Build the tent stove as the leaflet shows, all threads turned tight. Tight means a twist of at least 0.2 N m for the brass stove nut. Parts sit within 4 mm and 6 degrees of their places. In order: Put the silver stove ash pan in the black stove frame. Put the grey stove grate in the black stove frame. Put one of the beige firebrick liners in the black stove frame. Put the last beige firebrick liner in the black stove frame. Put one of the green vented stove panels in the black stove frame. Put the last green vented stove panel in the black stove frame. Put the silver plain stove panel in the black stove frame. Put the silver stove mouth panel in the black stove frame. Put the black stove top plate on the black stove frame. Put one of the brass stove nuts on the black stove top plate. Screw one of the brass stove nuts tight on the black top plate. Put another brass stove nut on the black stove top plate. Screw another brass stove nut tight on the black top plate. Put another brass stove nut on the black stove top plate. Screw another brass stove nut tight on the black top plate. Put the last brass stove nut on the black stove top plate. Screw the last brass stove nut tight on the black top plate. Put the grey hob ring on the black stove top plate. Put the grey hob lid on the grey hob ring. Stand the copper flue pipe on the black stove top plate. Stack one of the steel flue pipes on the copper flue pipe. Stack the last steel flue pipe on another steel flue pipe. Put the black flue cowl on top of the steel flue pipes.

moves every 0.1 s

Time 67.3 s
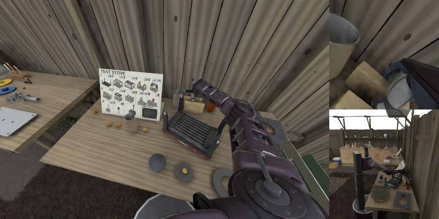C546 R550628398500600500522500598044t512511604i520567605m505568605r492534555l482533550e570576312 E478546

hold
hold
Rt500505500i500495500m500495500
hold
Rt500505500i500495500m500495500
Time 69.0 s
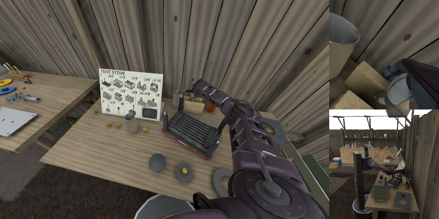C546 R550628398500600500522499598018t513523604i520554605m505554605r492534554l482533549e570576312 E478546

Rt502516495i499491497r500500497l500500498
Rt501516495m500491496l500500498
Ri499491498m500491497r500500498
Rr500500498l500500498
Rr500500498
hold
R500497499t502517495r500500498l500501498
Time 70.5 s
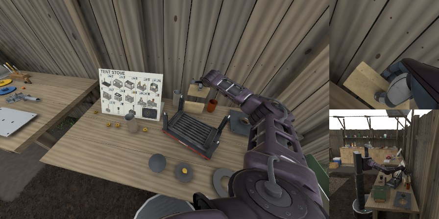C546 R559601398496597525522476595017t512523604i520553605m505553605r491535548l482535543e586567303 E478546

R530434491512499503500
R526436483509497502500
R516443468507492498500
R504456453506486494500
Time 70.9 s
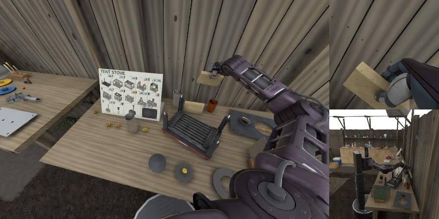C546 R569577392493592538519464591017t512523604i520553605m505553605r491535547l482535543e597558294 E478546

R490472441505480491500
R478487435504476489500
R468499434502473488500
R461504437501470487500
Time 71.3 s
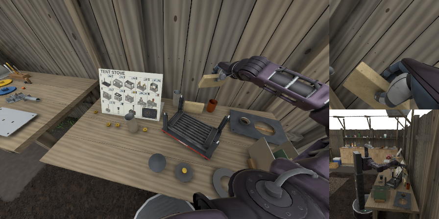C546 R564570372494591542491458590017t512523604i520553605m505553605r491535547l482535543e607548275 E478546

R453503446499469488500
R445500457497468489500
R436497475495469490500
R432498492493471491500
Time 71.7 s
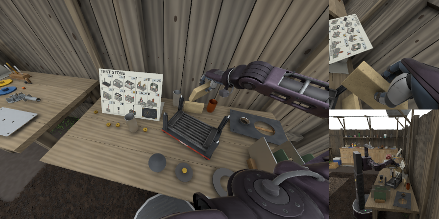C546 R543571352492593537446465577017t512523604i520552605m505553605r491535547l482535543e608546274 E478546

R434509503491474493500
R445525507490478494500e467532554
R463544506488485496500e475524534
R480558503488492497500e485520517
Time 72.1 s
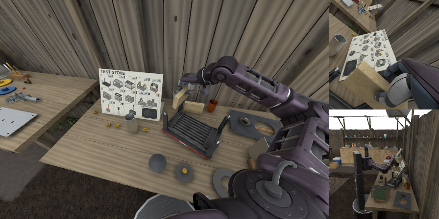C546 R522580353492597521423480560017t512523604i520553605m505553605r491535547l482535543e597559294 E478546

R492564500492497498500e495516504
R498561499
R499545498
R500531498
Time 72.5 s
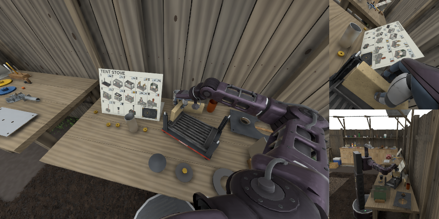C546 R520603353493599514421486559017t512523604i520553605m505553605r491535547l482535543e595565295 E478546

R499514499
Rt503518494r500501500
hold
hold
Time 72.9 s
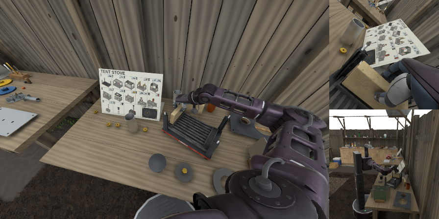C546 R520608354493599514421486559017t513523604i520553605m505553605r491536547l482535543e595566295 E478546

R499497498501501500500
R499497498503502500500
R499498499504502500500
R499498499504502501500
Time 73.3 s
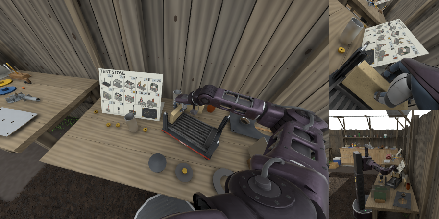C546 R520607354493598517422484561017t513523604i520553605m505553605r491536547l482535543e596566294 E478546

hold
hold
hold
R499499499501499499500t501517494
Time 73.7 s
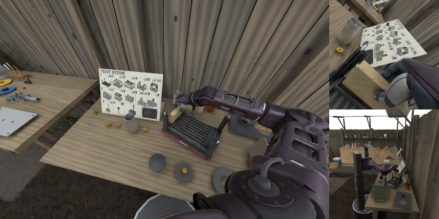C546 R519607354492598519423482561017t513523604i520553605m505553605r491536547l482535543e596566294 E478546

R499501500501498499500
R499504500500497500500
R500505499
R500503497
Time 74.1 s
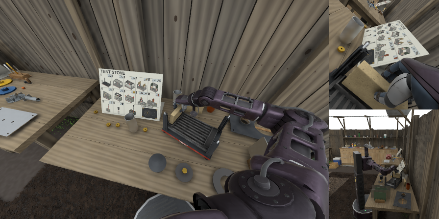C546 R520609354492598519421482559017t513523604i520553605m505553605r491536547l482535543e596566294 E478546

R499500495
R499499494500500499500
R498499496499500497500
R496499500497500495500
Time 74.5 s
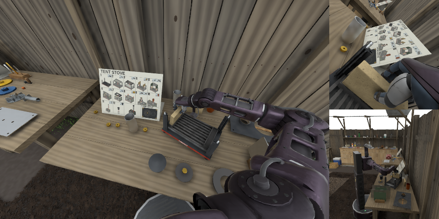C546 R520610353493598519421483559017t513523604i520553605m505553605r491536547l482535543e596566294 E478546

R495500502496500495500
R495500502496500495500
R495500502496500494500
R496500502496500495500
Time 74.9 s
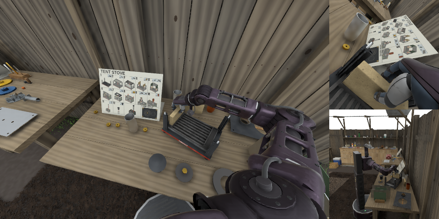C546 R518611353499599514420491559017t513523604i520553605m505553605r491536547l482535543e592568297 E478546

R497501503496500498500
R500501503496500501500
R501502503497500502500
R501502503497500503500
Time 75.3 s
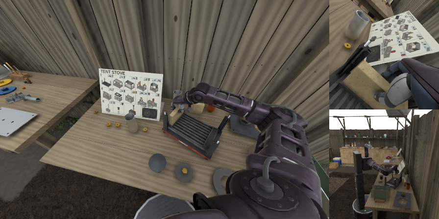C546 R518612355501600508420496560017t513523604i520553605m505553605r491536547l482535543e590569299 E478546

R501502501
R500502500t500517495
hold
hold
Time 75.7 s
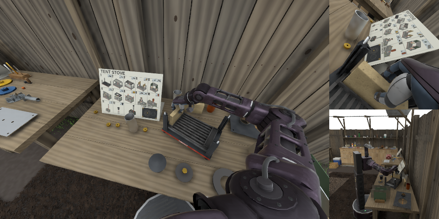C546 R518614356499600506420496560017t512523604i520553605m505553605r491536547l482535543e590570299 E478546

hold
R499500499t500510498i499496499m500495498
Rt500501500i500499500m500499500
Rt500498500i500502500m500502500
Rt500497500i500504500m500504500
Rt500493500i500510500m500510500r500500501l500500501
R500500499t500493500m500508500r500498503l500498502
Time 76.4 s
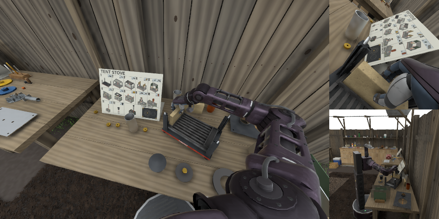C546 R518614356499600506420496560026t512519604i520558606m505558605r492536547l482535543e590570299 E478546

Rt500497500i500505500r500499503l501497503
Rr500499505l501499504
hold
Rr500500503l500500502
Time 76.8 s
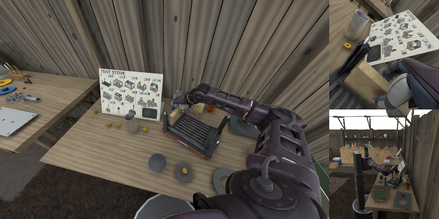C546 R518614356499600506420496560035t512516604i520563606m505563605r492534553l482533547e590570299 E478546

Rl500500501
Rr500500502l500500501
Rl500500501
R499498499t500496500i500504500m500504500l500500501
R499489499t500495500i500505500m500505500r500499501
R499479500
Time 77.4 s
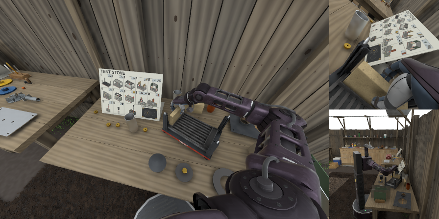C546 R518612356499600506420496560040t512513604i520566606m505566605r492534555l482533549e590570299 E478546

R500471501500502500500
R503468502499506500500
R512463510499514500500
R522460520499522500500
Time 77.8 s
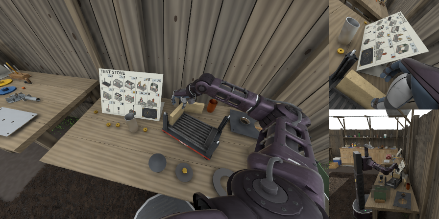C546 R520601357499600505425496566044t512511604i520568606m505568605r492534556l482533549e591566300 E478546

R533465530499530500500
R539476534498534500500
R541495536498537500500
R539513535499537500500
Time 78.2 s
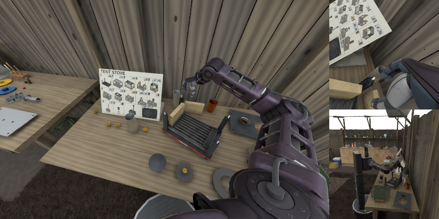C546 R534591370500600502460498592044t512511604i520568606m505568605r492534556l482533549e590563301 E478546

R535531532499537500500
R533542529499536500500
R527546524499531500500e489515506
R520544517500524500500e490514505
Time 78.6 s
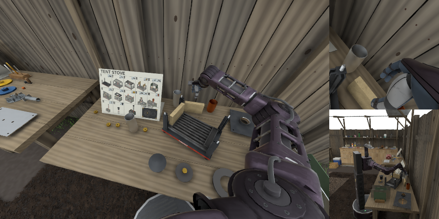C546 R547605381500600500506500600044t512511604i520568606m505568605r492534556l482533549e586568304 E478546

R511535510501516500500e492511504
R505525504501510500500
R501512500
hold
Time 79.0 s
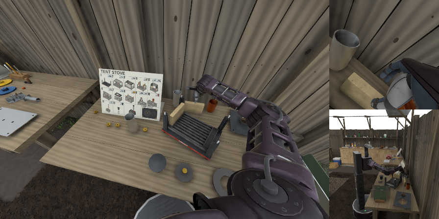C546 R551615384499600500522500598044t512511604i520568606m505568605r492534556l482533549e584571304 E478546

R499500499
hold
hold
R499508499
R499517499
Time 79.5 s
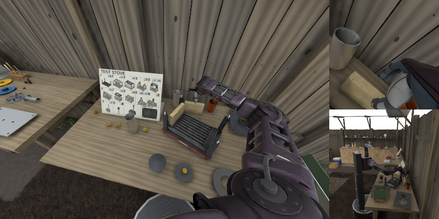C546 R551617384500600500522500598044t512511604i520568606m505568605r492534556l482533549e584572305 E478546

R500526499
R500527499
R500523499
R499515499
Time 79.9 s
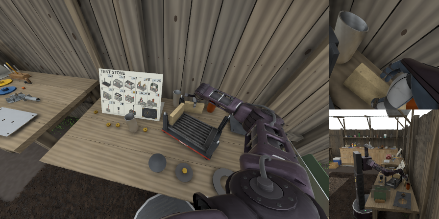C546 R551627384499600500522500598044t512511604i520568606m505568605r492534556l482533549e583575304 E478546

R499508499500500499500
R499502499
hold
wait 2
Rt500506500i500495500m500495500
